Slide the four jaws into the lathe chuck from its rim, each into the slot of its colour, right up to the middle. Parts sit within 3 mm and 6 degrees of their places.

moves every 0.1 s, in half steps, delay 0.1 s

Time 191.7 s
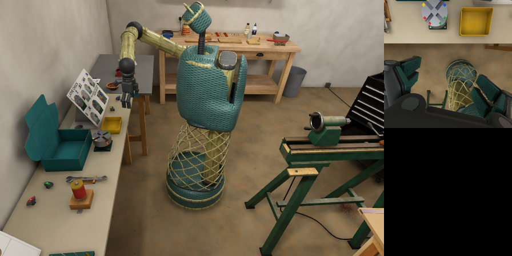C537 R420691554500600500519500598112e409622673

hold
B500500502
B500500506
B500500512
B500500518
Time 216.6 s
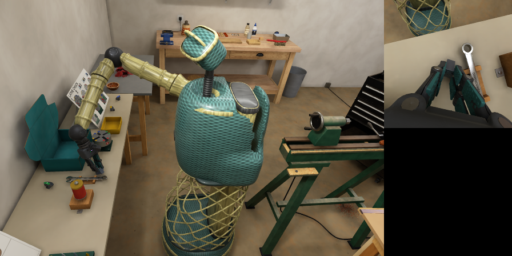C537 R382755481529595487456501410020e396636585

R500472498
R502464499
R500464500
R500472500
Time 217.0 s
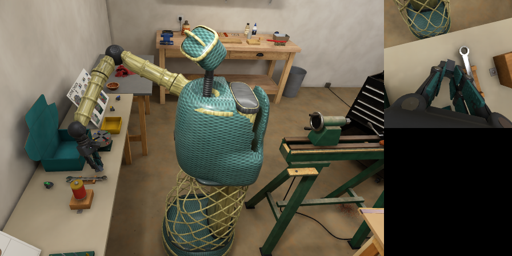C537 R382749481529595487456501410020e398633586

R500484500
R500494500
R500498500
hold
R500498500
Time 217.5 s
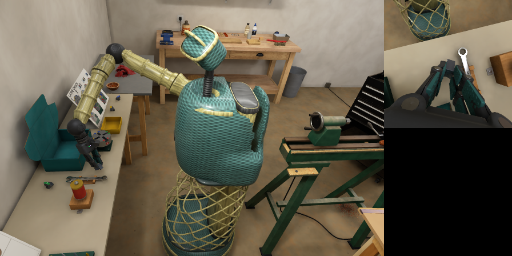C537 R382746481529595487456501410020e399631587

R501496504500492502500
R502492511503482507500
R500486518508468520500
R501484523512458536500
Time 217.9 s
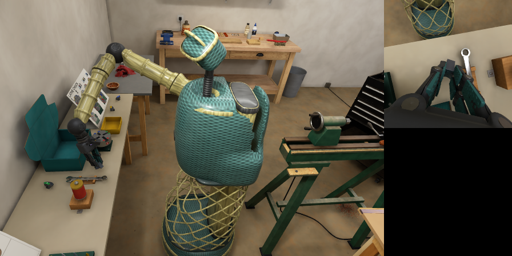C537 R382745482528595489462500407020e399630587

R501486523513458550500
R499490522513460559500e537406457
R497494520507466557500
R499496514502472552500e538418445
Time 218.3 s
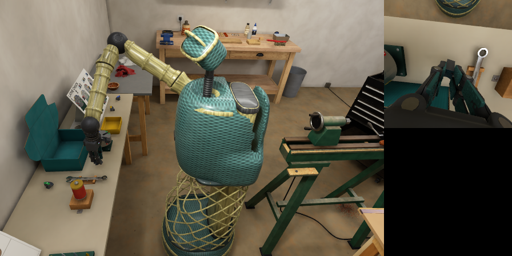C537 R381743488490599502494501400020e405614580

R499498512501474548500e534430442
R502500511500476545500e518464467
R502502511496478544500e499502498
R500504510494480544500e477546538
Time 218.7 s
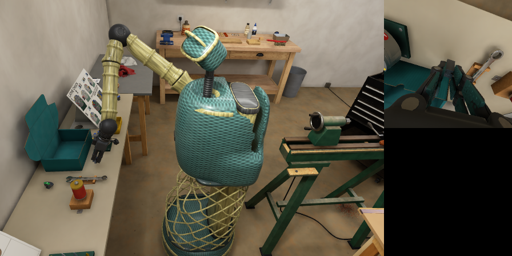C537 R381743490459591498511503401020e411601571

R498508508492478543500e461588571
R498510508489476547500e458610585
R498510508485476548500
R502514509481474545500
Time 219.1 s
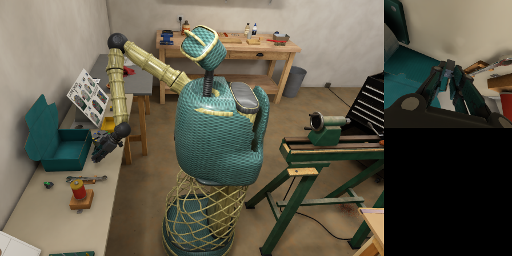C537 R380745493431570481528503404020e404616583

R504514507481472545500
R506516510480468542500
R507520512479464536500
R509520514481466526500e512566573
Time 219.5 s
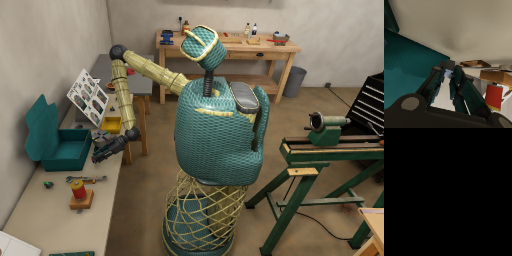C537 R381748494420541457548502412020e400636597

R509516512488472516500
R507510506496482507500
R503504503500492502500
R501502502500496500500
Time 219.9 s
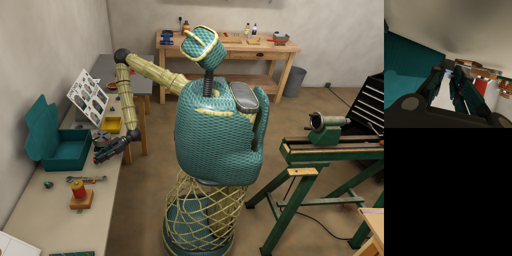C537 R382751496425529440563502422020e402646609

R500500500
hold
hold
hold
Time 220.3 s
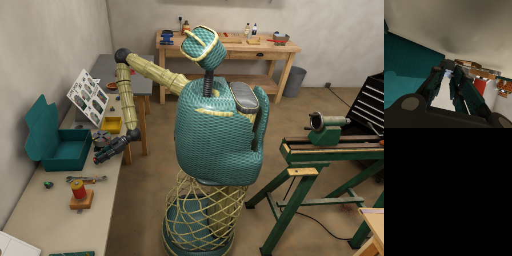C537 R382751496426530439564501423020e403646610

hold
R502510500497500505500
R502518500494500507500
R501520502
R502514500
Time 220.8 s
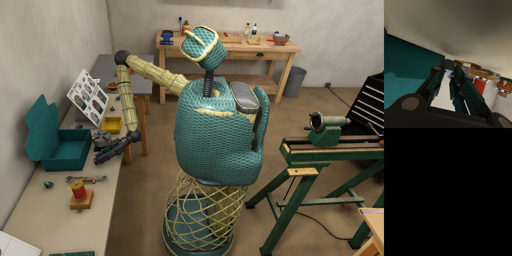C537 R382753497425526439564501423020e402650610

R502510499
R500506498500500500513
hold
hold
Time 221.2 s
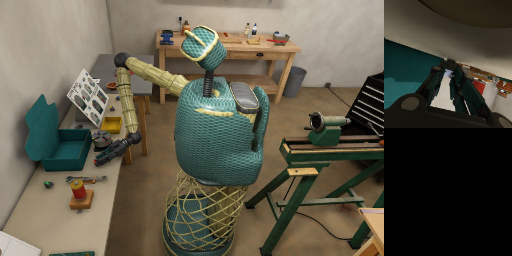C537 R383755497425526439564501423026e401653610

hold
hold
R501498502
R505498505
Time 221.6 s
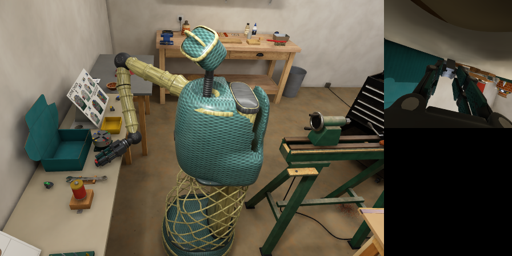C537 R383755497425526439564501423033e401653610

R511496507
R513496507
R514494509e503494503
R517492514
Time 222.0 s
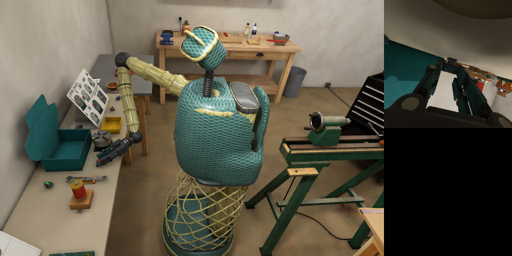C537 R384755498425526439564501423033e402653612

R521484517
R523480518
R516484510
hold
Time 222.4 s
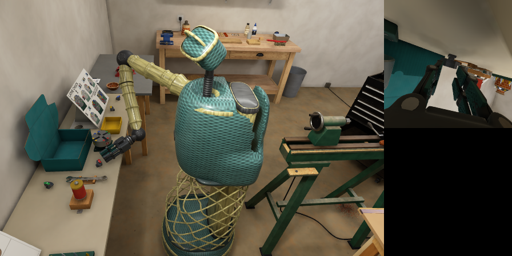C537 R388752501425526439564501423033e405650615

hold
hold
R503496503502492499500
R505490505505480497500
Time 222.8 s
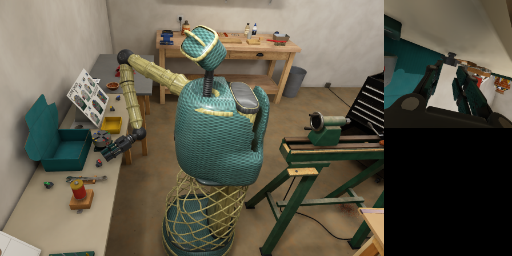C537 R389751502425526439564501423033e405649616

R505482503512468491500
R505478503521460482500e548390513
R506480501530458478506e547372493
R505482497538460476500
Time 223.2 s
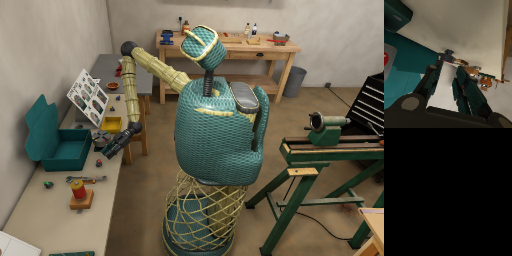C537 R390749503438533429576502435033e412634620

R501482494545460476509e535368438
R495486495553458477500e528374414
R491490496560458479500
R487492495566456483500
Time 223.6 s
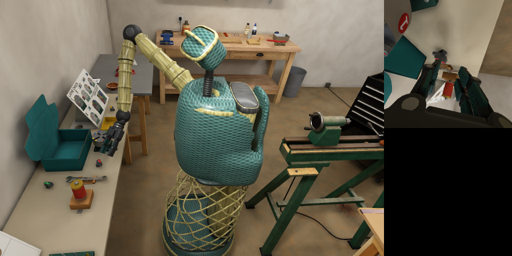C537 R391745502473566430594503466042e420608609

R483494492569454487500
R480496489571454494500e492442352
R478496487570454498500
R478496487567454505500
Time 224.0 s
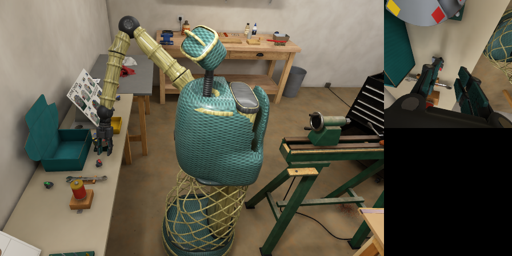C537 R388744502496592461600503496042e420593585

R478498487559452510500
R477500486553452512500e515478331
R475502486544450514500e517488356
R477504486532452514500e519494385
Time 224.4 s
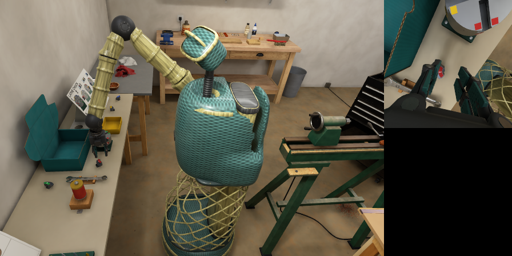C537 R383743499495599510593501536042e422586549

R484504490518464510500e514498433
R491504494507476506500e507500471
R497502497e503500488
R499502498500496500500
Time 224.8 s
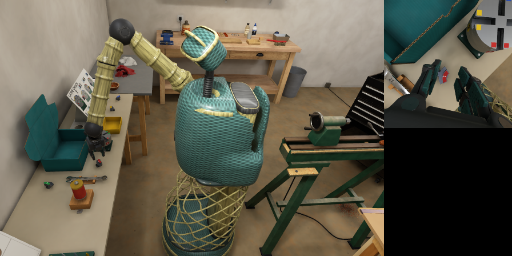C537 R379744497483596522580500560042e424585533

R500500498
hold
hold
hold
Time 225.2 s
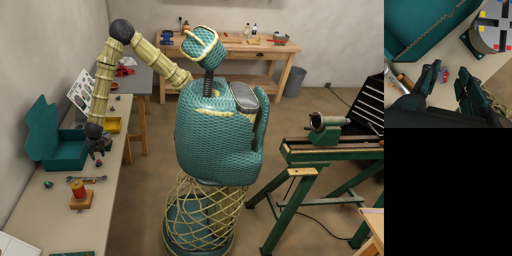C537 R379744497483596522579500562042e424585533

hold
R500512498500500500485
R502526500
R502536500
